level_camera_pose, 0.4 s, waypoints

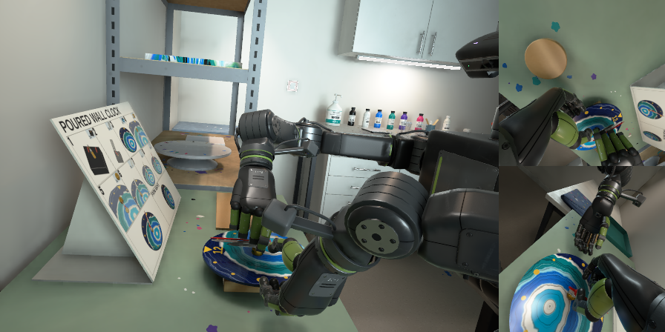R 40 277 544, -3 100 0, 5 0 -100, 9, tips 17 30 104, 17 65 108, 6 43 74, -10 41 66, -21 39 60. L 56 254 442, -33 25 91, 8 -95 29, 35, tips 15 -23 124, 21 -72 125, 4 -74 126, -12 -76 122, -27 -80 110. Base. Camera 1181, 2 24 97, 100 -9 0
R510569386497600500505500400009t500500500i500500500m500500500r500500500l500500500 L514564361467525591508405529035t500500500i500500500m500500500r500500500l500500500 B500500500

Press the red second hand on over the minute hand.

R510568387498600500505500400011t500497505i500501500r500500499l501500499 L514564361467525591507405529034
